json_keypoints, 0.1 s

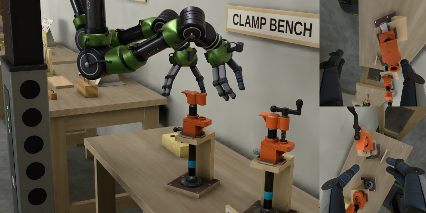R 408 -495 414, 33 -27 -91, -84 -52 -15, 61, tips 0 -40 146, 12 38 147, -12 38 147. L 368 -254 360, -10 -25 -96, 99 6 -12, 126, tips 0 75 145, 12 -74 147, -12 -74 147. Base. Camera -356 -1674 736, 39 88 -26, 91 -41 0
{"right": {"points": [368.5, -462.6, 523.3, 441.8, -473.6, 420.6, 373.5, -515.6, 408.4], "thumb": [0.0, -39.8, 145.8], "index": [11.5, 38.4, 146.6], "middle": [-11.5, 38.5, 146.5]}, "left": {"points": [379.9, -224.7, 475.9, 440.2, -249.7, 351.5, 295.4, -258.9, 369.0], "thumb": [0.0, 75.4, 145.4], "index": [11.5, -74.0, 146.9], "middle": [-11.5, -73.9, 146.8]}, "base": [0.0, 0.0, 0.000]}

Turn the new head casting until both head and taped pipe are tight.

{"right": {"points": [368.5, -462.9, 523.1, 441.9, -473.9, 420.5, 373.4, -516.0, 408.2], "thumb": [0.0, -39.7, 145.9], "index": [11.5, 38.7, 146.7], "middle": [-11.5, 38.8, 146.6]}, "left": {"points": [343.7, -251.0, 475.7, 403.6, -276.3, 351.1, 258.8, -284.4, 368.9], "thumb": [0.0, 75.0, 145.3], "index": [11.5, -74.3, 147.0], "middle": [-11.5, -74.2, 146.7]}, "base": [0.1, -0.1, -0.001]}
